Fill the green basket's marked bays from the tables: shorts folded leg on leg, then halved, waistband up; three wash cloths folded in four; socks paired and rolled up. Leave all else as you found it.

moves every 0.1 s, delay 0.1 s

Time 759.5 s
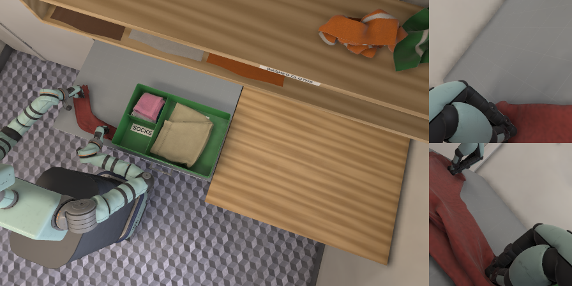C577 R353819339506594533516466593000t511540603i518540604m503538605e413795270 L316820389500600500452500412000t511460602i518463604m503462604e246796328

R506499501500501500500e505496500 L492498498500497500500
R505499501 L494499498500497500500
L497499499m501510495
R501499499 L499499499
hold
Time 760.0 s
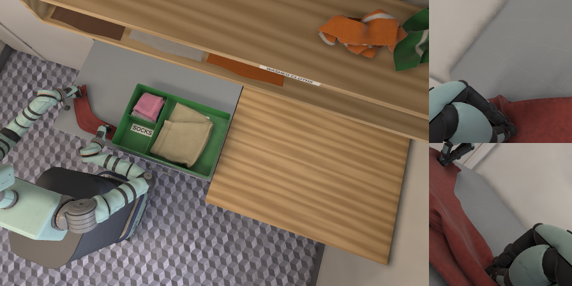C577 R355819340507594533517466593000t511540603i518540604m503538605e415794270 L313819388500600500457500410000t511460602i518463604m504462605e244797327

Lm501510494
Lt505476486
hold
hold
R500490499 L500492499
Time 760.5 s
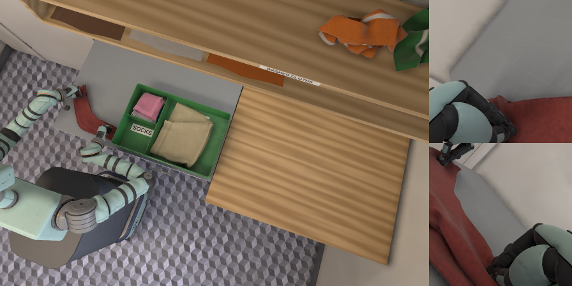C577 R356819340507594533517466593000t511540603i518540604m503538605e415794270 L313819388500600500457500410000t511460602i518463604m503462605e244797327

R500482499 L500484499
R500479499 L499481499
R499480499 L499483499
R499488500 L500489499
R500495500
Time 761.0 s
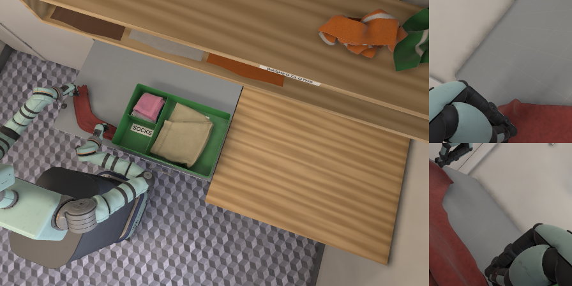C577 R355811340506594533517466593000t511540603i518540604m503538605e415794271 L313812388501600500457500410000t511460602i518463604m503462605e244795329

Rt503509496i499494497m500500498 L500498499t502498500i499500500m501499499
hold
Rt503513495i499490496m501498498 Lt502496499i499502499
Rt503516492i499487494m500496497 Lt502491495i500507497m500503498
Rt501508496i499492497m500498499 Lt502495497i501505498m500502499
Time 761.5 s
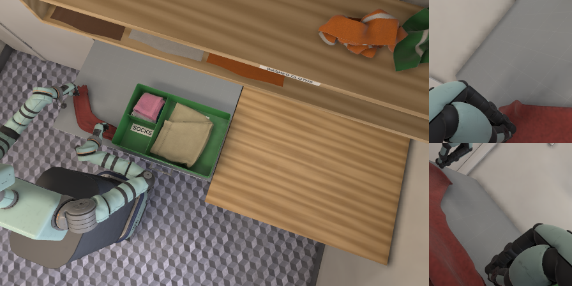C577 R356810340507594533517466593000t512540603i519542606m504540604e414794272 L313812388500600500457500410000t511460603i518460605m504459605e244795329

Rt500499499i500498499m500501500 Lt500501499i501501500m499500500
Rt501497500i501499500m500502501 Lt499504501i500498501m500499501
Rt500499500m500501501 Lt499503501
R501493500501499500500e504494504 L500496500500502499500t499506501i500497501m499496501
R503480503501497500500e507488509 L499492503499507498500t499522504i501482504m498480505
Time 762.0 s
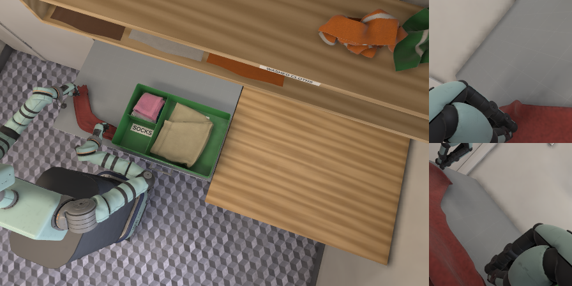C577 R356810340507594533517466593000t512538603i519544606m503541605e414794272 L313812388500600500457500410000t511461602i520459605m503459605e244795329

R504470506500496500500t500500499e507485511 L497490505498511496500t497542502i502461501m498460503
R505467506500496500500e508483511 L497490506498512495500t500545499i501460499m500460500
R506467505500495500500 L497490506498512495500i500469496m502474497
R507469505500494500500 L498490505497513494500t502515497i498482496m502485497
R509470504500494500500 L498492506497514494500m501493498
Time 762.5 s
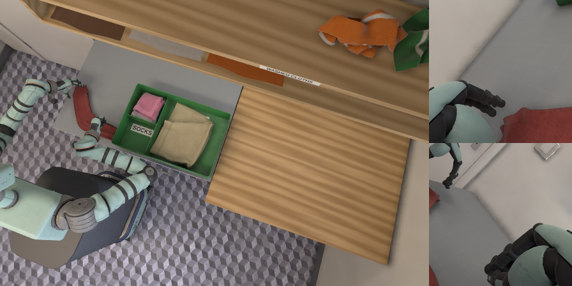C577 R358794343504594534509466594000t512538602i519543606m503540605e419786277 L312808392508600495439501421081t510509603i521415606m502415607e241791332

R513472501499491500500 L498494507496514495500t501501500i498497499
R520475498499489500500i500499500 L499496507496513495500t501500500m501499499
R530476494499488500500 L499496506496513495500t502499500i498499499m501500499
R536478490498487500500 L499496506495513496500i499500500
R538482486498486500500 L500496506495513496500
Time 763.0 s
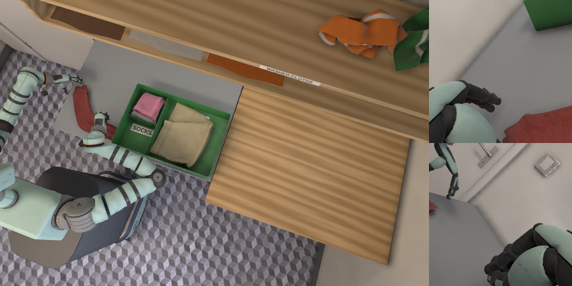C577 R370781343497595532490468594000t512538602i519543606m503540605e432772272 L311806395515597483420502440081t512511603i518411604m503410605e241787335

R538487485499486500500 L500498504496513495500
R535491484500486500500 L500499503496512496500
R532495483500486500500 L500499503495511497500
R530497483499486500500 L500501503495511497500
R529497483500486500500 L500503502496510498500
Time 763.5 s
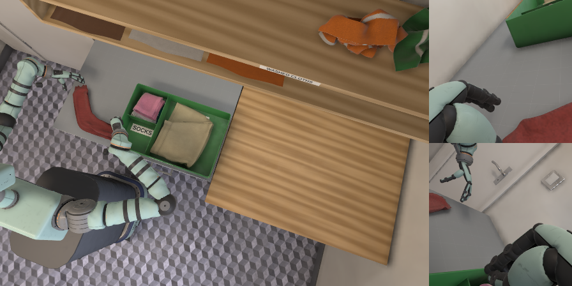C577 R389776334489595528465470589000t512537602i519543606m503540605e445756245 L311805398517594470408504460081t513511603i518411604m504410605e247782340

R528497482500486500500 L500504502496510498500
R526497481500487500500 L500504501496509498500
R524498481500488500500 L500505500497508499500
R519499484500491500500 L499504500498507499500
R508499491500495500500
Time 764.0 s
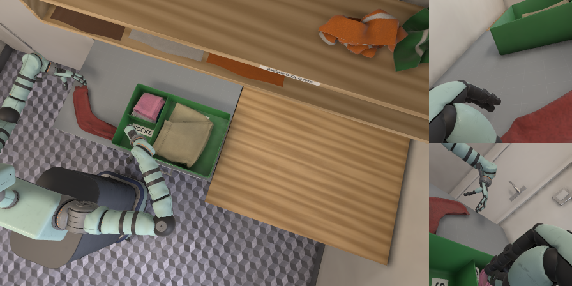C577 R404775324482595525445469578000t512537602i519543606m503540605e447746227 L312809399514591461403505477081t513511603i518411604m504410605e256776345

Rt499500500
hold
R499498499
hold
hold
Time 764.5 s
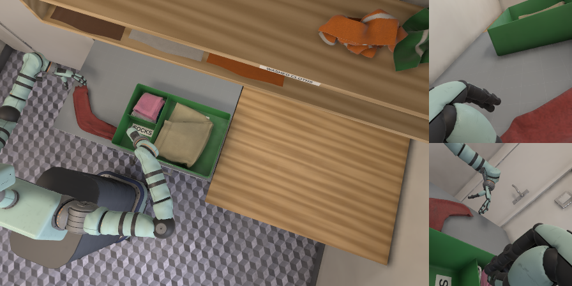C577 R405775323482595525443469576000t512537602i519542606m503540605e446746225 L312809399514591460403505478081t513511603i518411604m504410605e257775346

hold
L498498498
hold
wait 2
L500502499
L500507499
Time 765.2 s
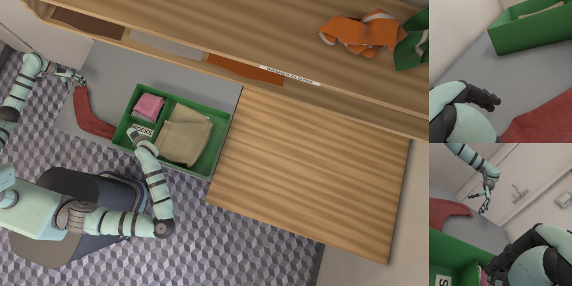C577 R405775323482595525443469576000t512537602i519542606m503540605e446746225 L311809399514591460403505478081t513511603i518411604m504410605e257775345

L499509498
L499509498
L499509498
L499509498
L499509498
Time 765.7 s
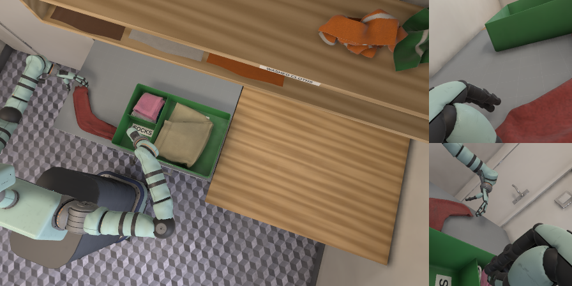C577 R405775323482595525443469576000t512537602i519542606m503540605e446746225 L312814399514591460403505478081t513511603i518411604m504410605e258776345

L499509498
L500508498500500499500
L500507498
hold
hold
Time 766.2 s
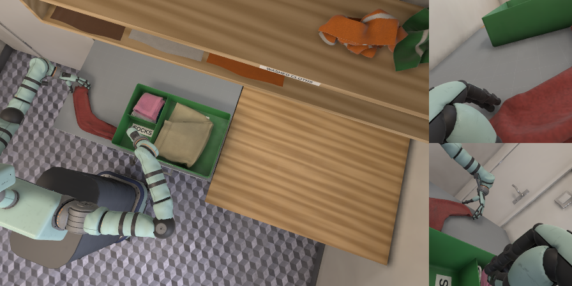C577 R405775323482595525443469576000t512537602i519542606m503540605e446746225 L312820398515590460403506479081t513511603i518411604m504410605e260777344

hold
L499499499t499494502i500505501m500506500
hold
Li500506500
Li500505500m500506501
Li500505500m500506501
Lt500499500i500506500
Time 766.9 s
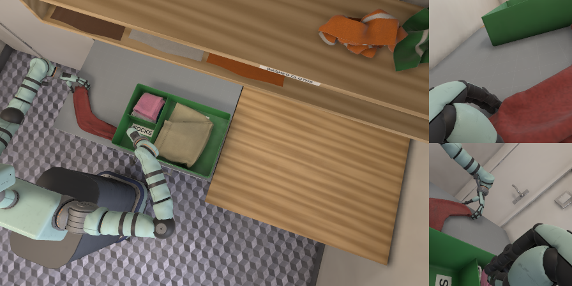C577 R405775323482595525443469576000t512537602i519542606m503540605e446746225 L312820398515591460403506479077t513506604i518420605m504415605e260777344

Lt500502499i500505500m499505500
Li500505500m499505500
Lt500501500i500505500m499505500
L498500498i500505500m499505500
Li500505500m500505500
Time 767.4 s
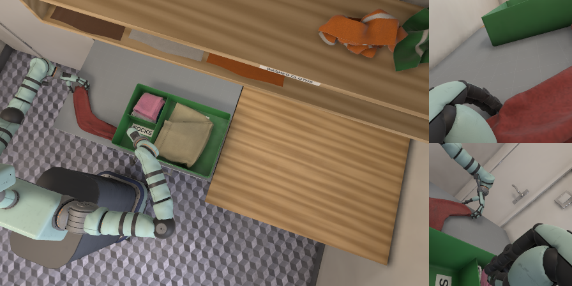C577 R405775323482595525443469576000t512537602i519542606m503540605e446746225 L312820398515591460402506479073t513508604i518427605m504418605e260777344

Li500505500
Li500505500m500506500
Li500505500
Li500505500m499505500
Li500505500m499506501
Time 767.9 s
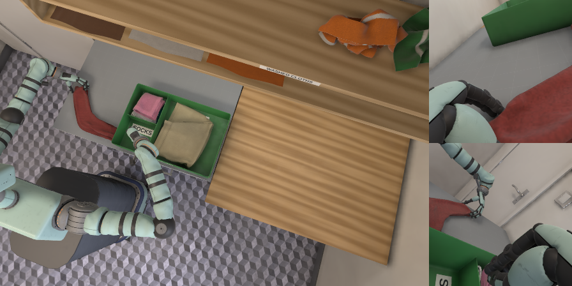C577 R405775323482595525443469576000t512537602i519542606m503540605e446746225 L312820398515591460403506479067t513508604i518435605m504422605e260777344

Li500505500
Li500505500
Li500505500
Li500505500
Li500505500
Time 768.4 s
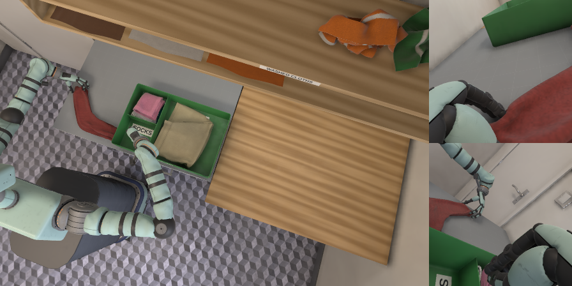C577 R405775323482595525443469576000t512537602i519542606m503540605e446746225 L312820398515591460403507479063t513508604i518443605m504422605e260777344

Li500505500m499500500
Li500505500
Li500505500
Li500506500
Li500506500
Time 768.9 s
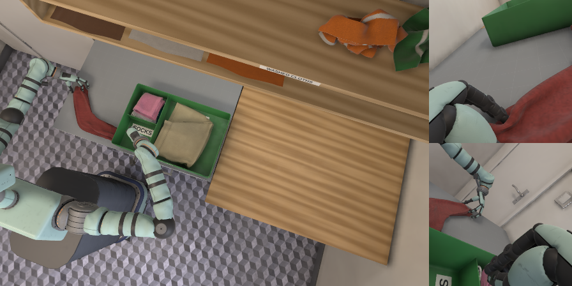C577 R405775323482595525443469576000t512537602i519542606m503540605e446746226 L312820398515591460403507479059t513508604i518450606m504421605e260777344

Li500506500
Li500506499
Ri500499500 Li500507498
Lt500493502m500502500
Lt500480503i499510496m500506500
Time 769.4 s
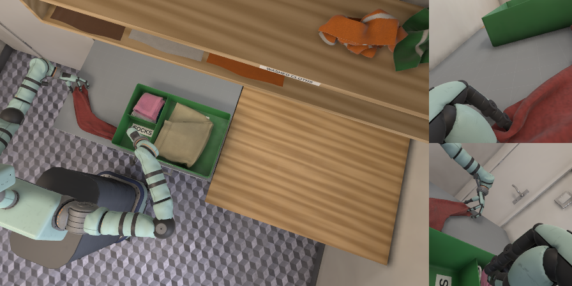C577 R405775323482595525443469576000t512537602i519543606m503540605e446746226 L312820398515591460403507479055t513508604i518459605m504421605e260777344

Lt501468502i498515492m500511499
Lt500466500i498514491m500511499
Lt500470497i499509494m500508499
Lt499478496m500505500
Lt499481495i499506497
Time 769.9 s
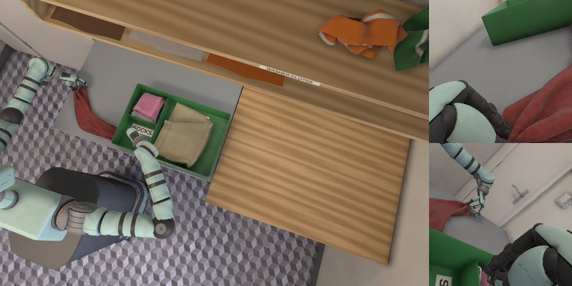C577 R405775323482595525443469576000t512537602i519543606m503540605e446746226 L311820398514591460403506478021t516486607i516472598m504433604e260777344

Lt500468487i498508495m500518497
Lt500469488
hold
Lt500470489m500506499
Ri499498500 Lt500470489
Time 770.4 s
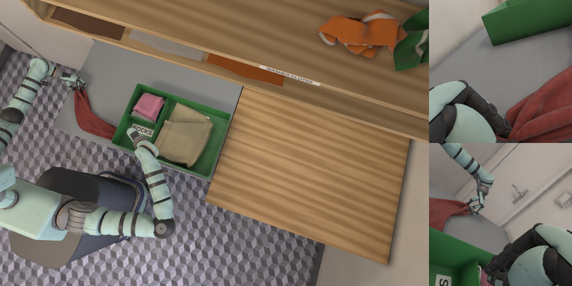C577 R405775323482595525443469576000t512537602i519543606m503540605e446746225 L312820398514590460403506478010t516483605i516470600m504451601e260777344

Lt500470488m500502500
Lt500470489m500502500
hold
Lt500469489
Lt500469488m500501500
hold
L500498499m500501500
hold
L499498498t499473491i498508495m500499500
L499497498t498481495i499504498m500497501
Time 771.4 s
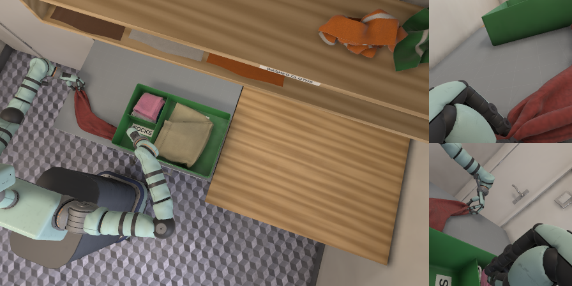C577 R405775323482595525443469576000t511537602i519542605m503540605e446746225 L312820398514590460403506478007t516482604i517469601m504455602e260777344

Lt498486497i500502499m500496502
Rt499500499
L499498499
hold
L499497498
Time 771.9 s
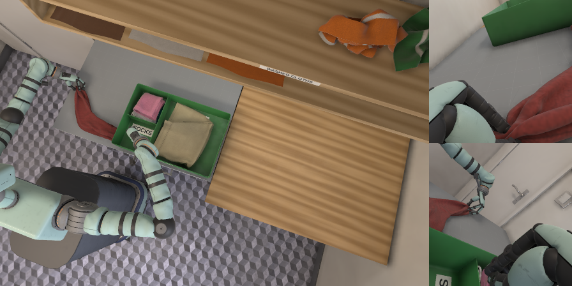C577 R405775323482595525443469576000t511536602i519541605m503540605e446746225 L312820398515590460403506478008t514479604i515465603m504451604e260777344

Ri501500500
hold
hold
Ri499500500 L499495499503500501500
L500492498506500502500
L500491496508499503500
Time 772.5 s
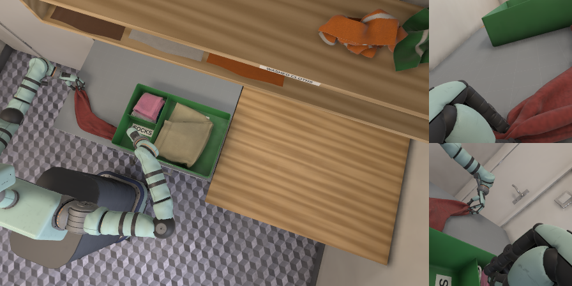C577 R405775323482595525443469576000t511536602i519541605m503540605e446746225 L311819398514591462402506479008t514479604i515465603m504451604e258778344

L499491495509499503500
L500490496509500502500t500487496i501507496
L500491496509500502500t500484495i500509495m500501499
L500491496509499503500t500486496i500508496
L500491496509500503500t500488497i499507497
